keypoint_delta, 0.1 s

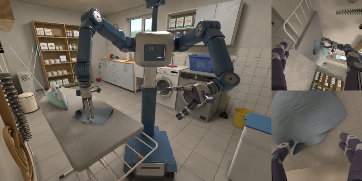R -273 352 621, -5 100 -1, 55 1 -83, 105, tips 0 -61 145, 12 60 147, -12 61 147. L 176 243 501, -91 40 -4, -40 -91 -1, 126, tips 0 76 146, 12 -74 147, -12 -74 147. Camera 1296, 0 34 94, 100 0 0

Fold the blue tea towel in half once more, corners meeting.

R515493474515500513522498506t500499500i500500500m500500500 L500501498501500501501500501t500500499i500501500m500500500
